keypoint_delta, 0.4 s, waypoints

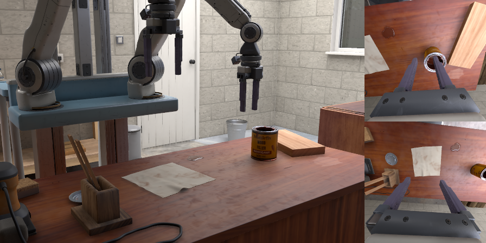R -50 93 1032, 0 100 0, 83 0 55, 80. L 222 234 1255, 0 100 1, 83 0 55, 42. Camera 403, 0 22 98, 100 0 0

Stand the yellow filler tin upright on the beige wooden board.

R500500500 L519520461502500498502500498
